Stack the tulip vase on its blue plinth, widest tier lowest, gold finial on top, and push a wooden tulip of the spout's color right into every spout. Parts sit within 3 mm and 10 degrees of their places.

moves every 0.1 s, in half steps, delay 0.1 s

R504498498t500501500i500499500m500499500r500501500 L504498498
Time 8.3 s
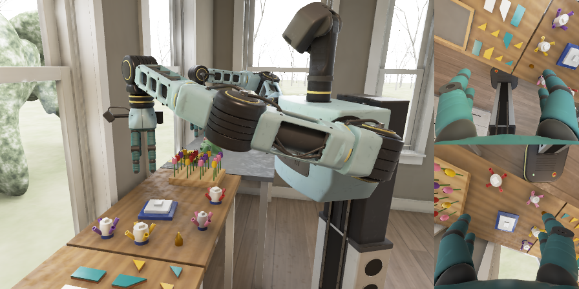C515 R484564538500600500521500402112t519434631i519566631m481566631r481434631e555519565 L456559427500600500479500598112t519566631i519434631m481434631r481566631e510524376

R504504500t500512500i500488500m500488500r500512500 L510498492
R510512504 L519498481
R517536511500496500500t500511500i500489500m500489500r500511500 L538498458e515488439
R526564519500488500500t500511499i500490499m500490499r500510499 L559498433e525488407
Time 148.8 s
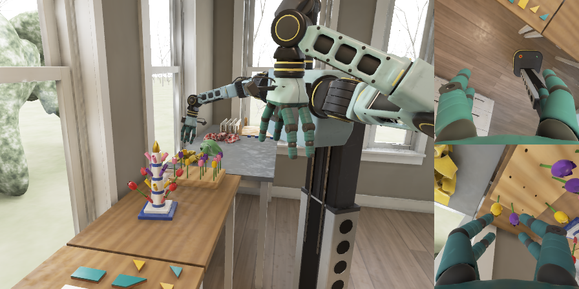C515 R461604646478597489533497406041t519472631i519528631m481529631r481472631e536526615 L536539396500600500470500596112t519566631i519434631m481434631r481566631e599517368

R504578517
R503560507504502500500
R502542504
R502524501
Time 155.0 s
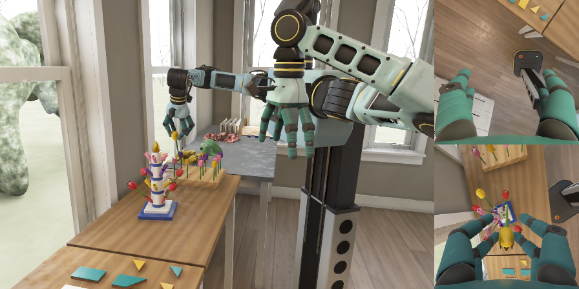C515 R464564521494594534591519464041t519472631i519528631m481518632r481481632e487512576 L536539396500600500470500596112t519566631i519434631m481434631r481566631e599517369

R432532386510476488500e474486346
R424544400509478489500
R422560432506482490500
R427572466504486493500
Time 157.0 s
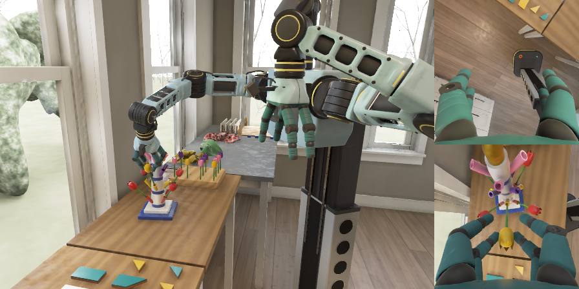C515 R441588501497590544599511486041t519472631i519528631m481518632r481481632e480518542 L536539395500600500470500596112t519566631i519434631m481434631r481566631e599517369

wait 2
R502500504
R501502506501502498500
R501508513
R501516517
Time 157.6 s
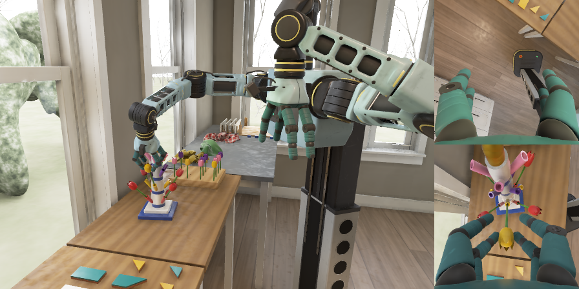C515 R441588502497590544598510486041t519472631i519528631m481518632r481481632e480518542 L536539395500600500470500596112t519566631i519434631m481434631r481566631e599517369

R502524523
R503530525
R503528525
R502524523
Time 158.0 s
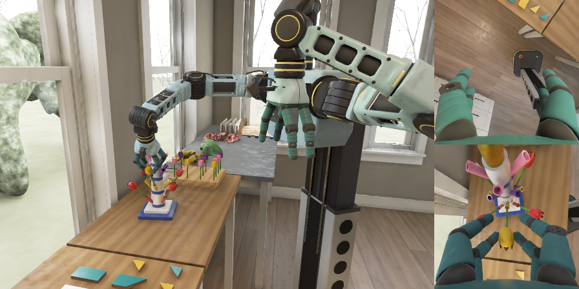C515 R441592505498589545598510486041t519472631i519528631m481518632r481481632e480520544 L536539396500600500470500596112t519566631i519434631m481434631r481566631e599517369

R503518518
R504512512
R502506508
R501502506
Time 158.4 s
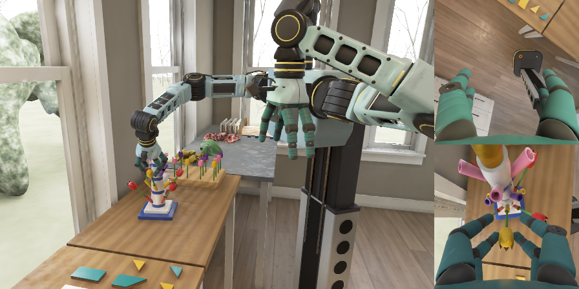C515 R442595508498589545598510486041t519472631i519528631m481518632r481481632e480521546 L536539396500600500470500596112t519566631i519434631m481434631r481566631e599517369

hold
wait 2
Rm500513500r500487500
Rm500512500r500488500
Rm500512499r500488499
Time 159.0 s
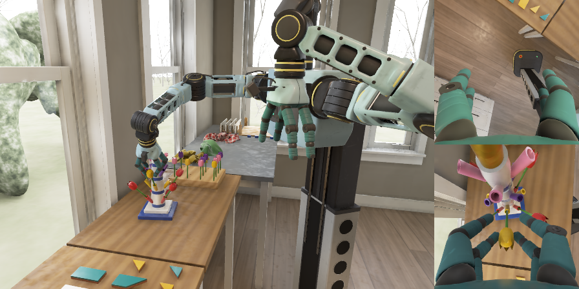C515 R442596508498590545598510486041t519472631i519528631m481519632r481480632e480521546 L536539395500600500470500596112t519566631i519434631m481434631r481566631e599517369

Rm500507499r500493499
Rm500501499r500499499
Rr500502500
Rm500498500r500503500
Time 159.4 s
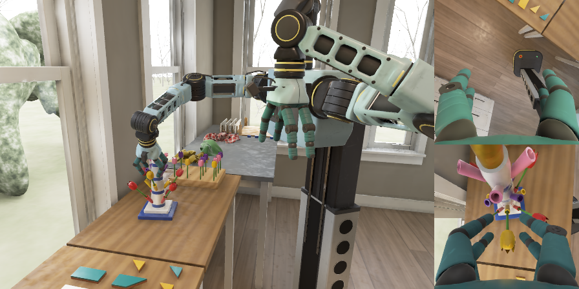C515 R442596508498589545598510485041t519472631i519528631m481530631r481469632e480521546 L536539396500600500470500596112t519566631i519434631m481434631r481566631e599517369

hold
Rm500499500
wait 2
R502488494
R502474482
R500448462
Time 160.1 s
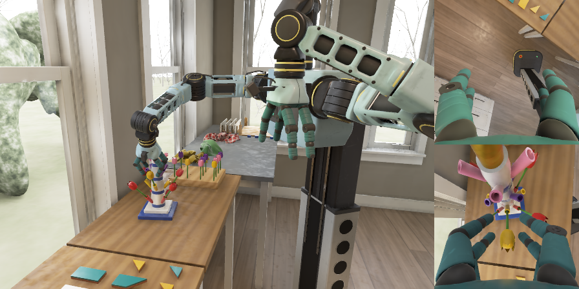C515 R441595508498590545598510485041t519472631i519528631m481529631r481471632e480521546 L536539396500600500470500596112t519566631i519434631m481434631r481566631e599517369

R501428453
R505408465498504503500
R513400494496508507500
R520398539491516514500
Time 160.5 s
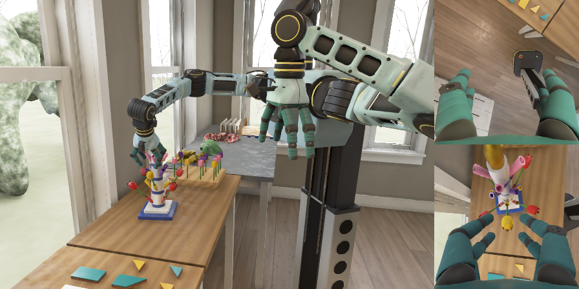C515 R442583501497590544598511484041t519472631i519528631m481529631r481471632e480517541 L536539395500600500470500596112t519566631i519434631m481434631r481566631e599517369

R528408579488522519500
R534424611486528522500
R536444629486530522500
R537466637486532522500
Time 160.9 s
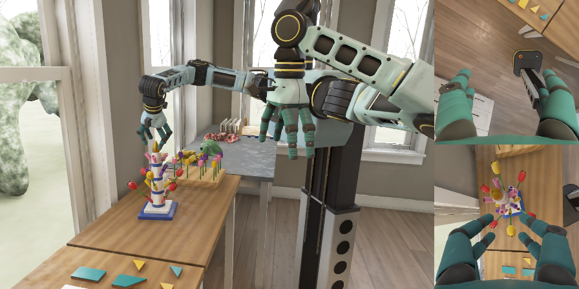C515 R446568513492592538594520471041t519472631i519528631m481529631r481471632e482508558 L536539396500600500471500596112t519566631i519434631m481434631r481566631e599517369

R538482638486532522500
R537498639484534521500
R537510639484534521500
R536522641483534520500
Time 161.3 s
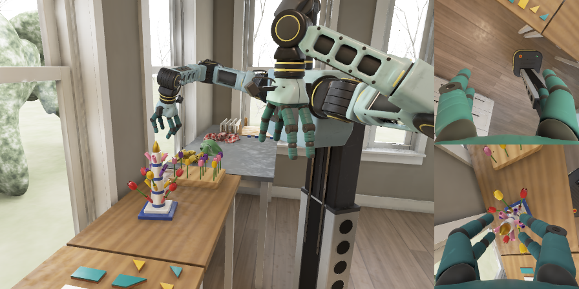C515 R452564536485594531583529452041t519472631i519528631m481529631r481471632e492508585 L536539396500600500470500596112t519566631i519434631m481434631r481566631e599517369

R537532639482532522500
R537542637480534520500
R536548634481534519500
R534554630481534519500
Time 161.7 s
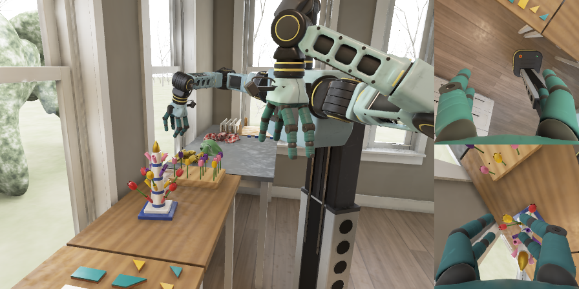C515 R457570560478595523568532434041t519472631i519528631m481529631r481471632e512517606 L536539396500600500470500596112t519566631i519434631m481434631r481566631e599517369

R534560626481532519500e646558545
R534566623479532518500e647558529
R532570617479532518500
R530574614479530515500
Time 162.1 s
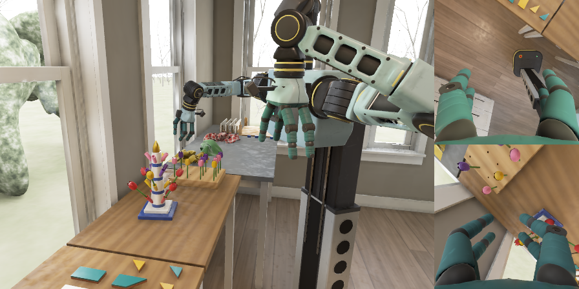C515 R462581581472595516550529418041t519472631i519528631m481529631r481471632e537527616 L536539396500600500470500596112t519566631i519434631m481434631r481566631e599517368

R530574606483526513500
R526568594486520510500e579524491
R522558578491512506500
R515544559495508504500
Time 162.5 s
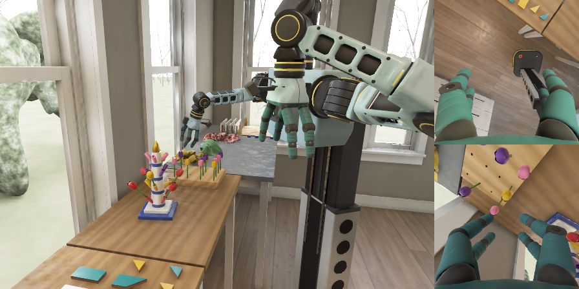C515 R467593599467594510535522409041t519472631i519528631m481529631r481471632e556532616 L536539396500600500470500596112t519566631i519434631m481434631r481566631e599517368

R511530542
R507516526
R506508513
hold
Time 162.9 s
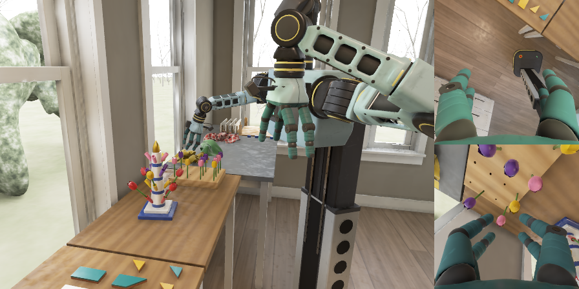C515 R468598606466594510533521408041t519472631i519528631m481529631r481471632e560534615 L536539396500600500470500596112t519566631i519434631m481434631r481566631e599517368

hold
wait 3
R501498498
R500498496
hold
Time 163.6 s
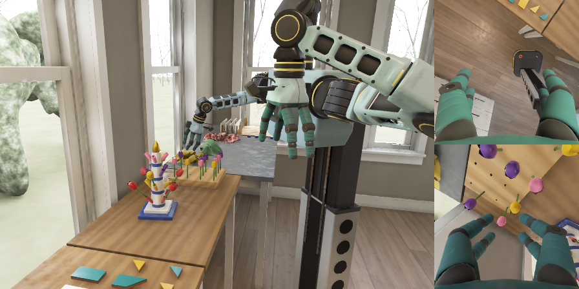C515 R468599606467594510533521408041t519472631i519528631m481529631r481471632e561534615 L536539396500600500470500596112t519566631i519434631m481434631r481566631e599517368

hold
hold
hold
B502503500
B507514500
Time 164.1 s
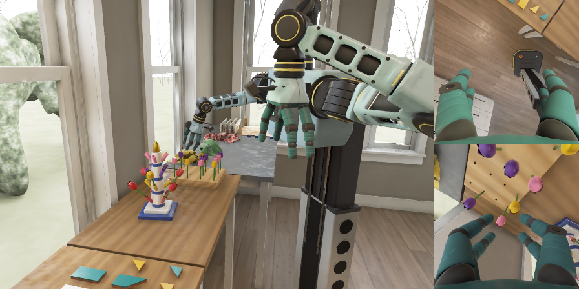C515 R468599606467594510533521408041t519472631i519528631m481529631r481471632e560534615 L536539396500600500470500596112t519566631i519434631m481434631r481566631e599517368

B514528500
B521541500
B526548500
B527552500
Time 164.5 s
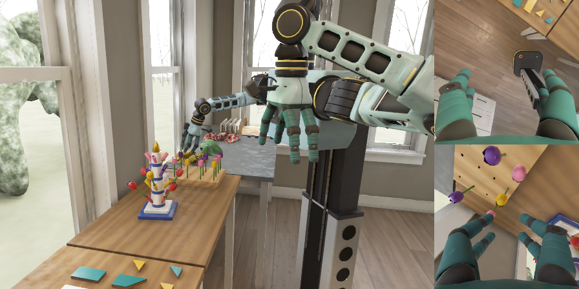C515 R466599593466594509533521408041t519472631i519528631m481529631r481471632e559534604 L534538383500600500470500596112t519566631i519434631m481434631r481566631e598518358

B526549500
B522542500
B516529500
B507515500
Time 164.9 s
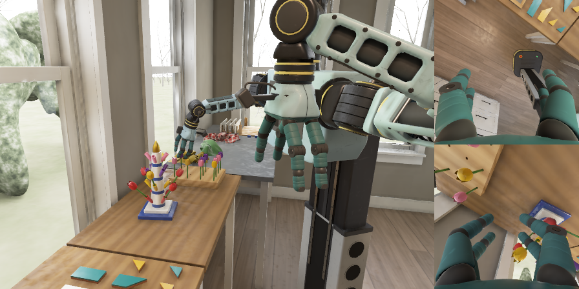C515 R461598570467594510533522408041t519472631i519528631m481529631r481471632e554534582 L529539360500600501471500596112t519566631i519434631m481434631r481566631e593517336

hold
hold
hold
hold
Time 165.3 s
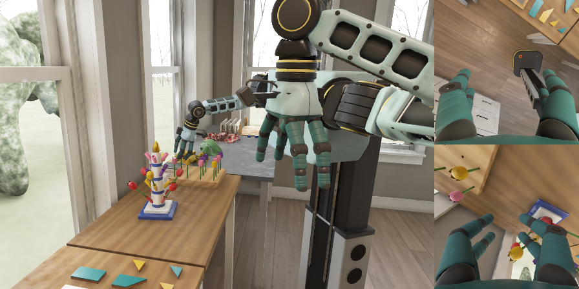C515 R462599569466594510533521408041t519472631i519528631m481529631r481471632e554534577 L530538360500600500471500596112t519566631i519434631m481434631r481566631e592517331

hold
R500498496
hold
hold
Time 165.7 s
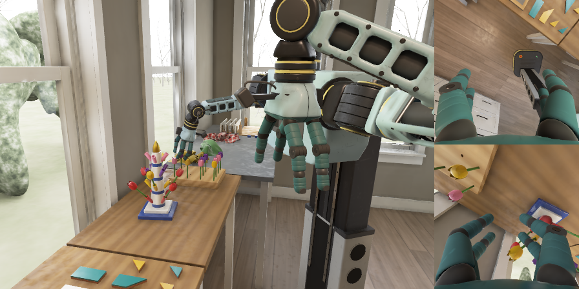C515 R461599568467594510533522408041t519472631i519528631m481529631r481471632e554534578 L529539358500600500470500596112t519566631i519434631m481434631r481566631e592517331

R506502516
R510506532496504502500
R519512564490512505500
R528518591482522510500e545518486
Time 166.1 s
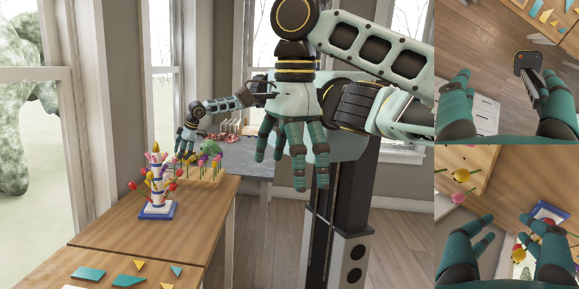C515 R462599572466594509532521408041t519472631i519528631m481529631r481471632e555534577 L529539359500600500470500596112t519566631i519434631m481434631r481566631e592517331

R535524617477528514500e547524482
R539530626473532516500e538532481
R535538624474532515500e521532485
R530544609476528511500e505534489
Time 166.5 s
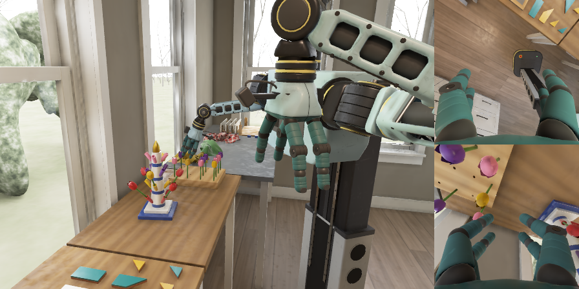C515 R467604591460592502515508402041t519472631i519528631m481529631r481471632e562537575 L530539359500600500470500596112t519566631i519434631m481434631r481566631e592517331

R521554575485520509500
R514562542
R506564516499504502500
R502562504
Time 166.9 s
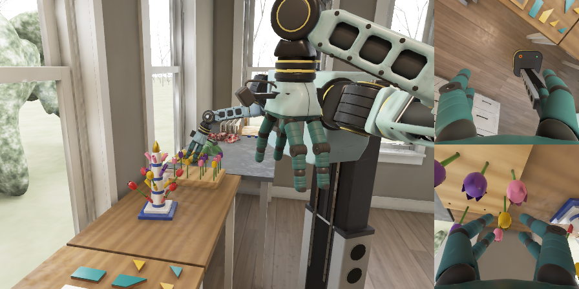C515 R471613604456590498504499400041t519472631i519528631m481529631r481471632e562543573 L530539359500600500470500596112t519566631i519434631m481434631r481566631e592518331

R502548501
R501534498
R501518498
Re498510496
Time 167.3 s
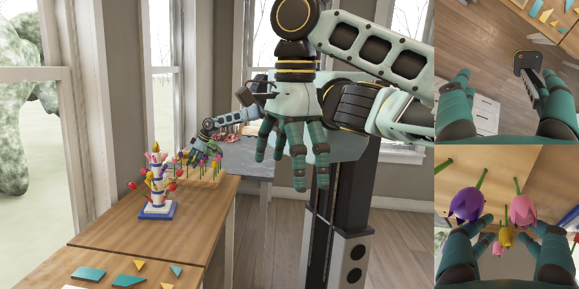C515 R471622604456590498504500400041t519472631i519528631m481529631r481471632e559545573 L530539359500600500470500596112t519566631i519434631m481434631r481566631e592518331

hold
R503498499
hold
hold
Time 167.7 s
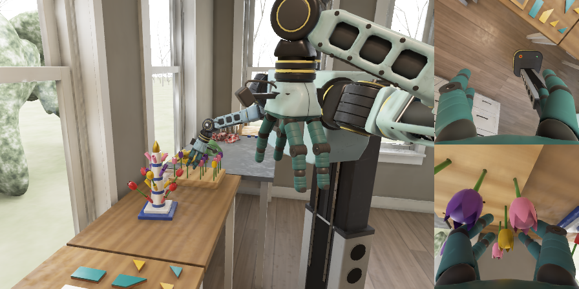C515 R471622604456590498504500400041t519472631i519528631m481529631r481471632e559546573 L530539359500600500470500596112t519566631i519434631m481434631r481566631e592517331

hold
Rm500492500r500507500
Rm500488500r500512500
hold
hold
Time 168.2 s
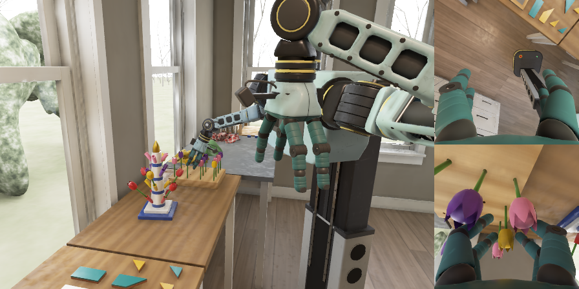C515 R471622604456590498504500400041t519472631i519528631m481521632r481479632e559546573 L530539359500600500470500596112t519566631i519434631m481434631r481566631e592517331

Rm500496499r500505499
Rm500493498r500507498
Rm500490497r500509497
Rm500488496r500511495
Rm500486496r500513495
Rm500485495r500514495
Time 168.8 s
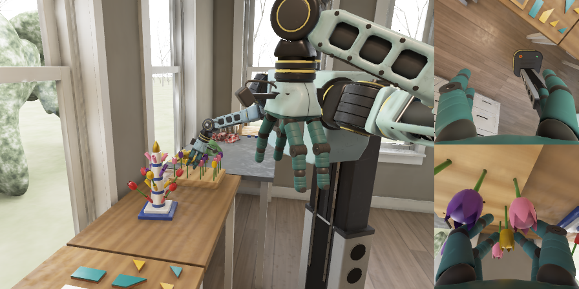C515 R471622604456590498504500400041t519472631i519528631m481519632r481481631e559546573 L530539359500600500470500596112t519566631i519434631m481434631r481566631e592517331

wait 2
R500484500
R500466500
R501440498
R501422498
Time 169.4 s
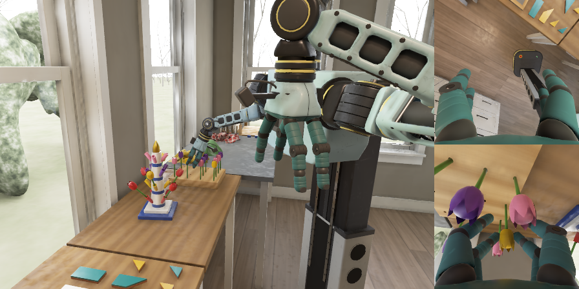C515 R471620604456590498504500400041t519472631i519528631m481519632r481481631e559545573 L530539359500600500470500596112t519566631i519434631m481434631r481566631e592517331

R493416489e517476503
R482416477e507480504
R464412456e496482507
R449406439
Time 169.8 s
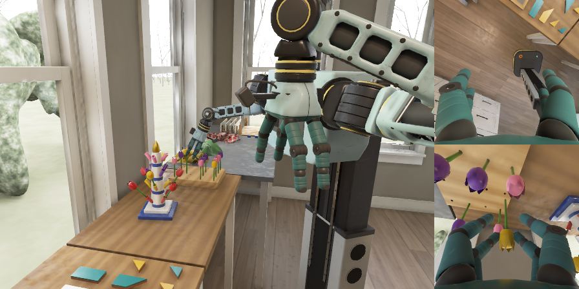C515 R470607603456590498504500400041t519472631i519528631m481519632r481481631e562541574 L530539359500600500470500596112t519566631i519434631m481434631r481566631e592518331

R437408424
R430414416
R425420410e449478517
R422428406e435482516
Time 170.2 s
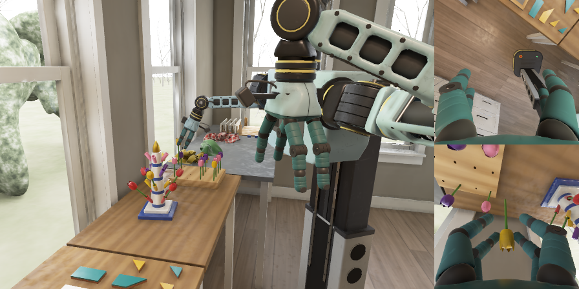C515 R460591591456590499504500400041t519472631i519528631m481519632r481481631e558536576 L530539359500600500470500596112t519566631i519434631m481434631r481566631e592517331

R420434402e425484514
R419442399
R419450397
R420460398500500500500
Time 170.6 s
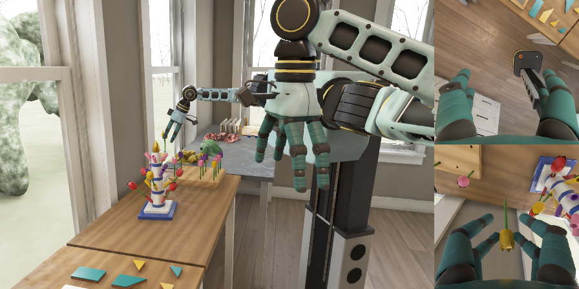C515 R446580575457590498504500400041t519472631i519528631m481519632r481481631e546532579 L530539359500600500470500596112t519566631i519434631m481434631r481566631e592517331

R425470405498502492500
R433478415497506482500
R439486424498508470500
R444490427500510462500
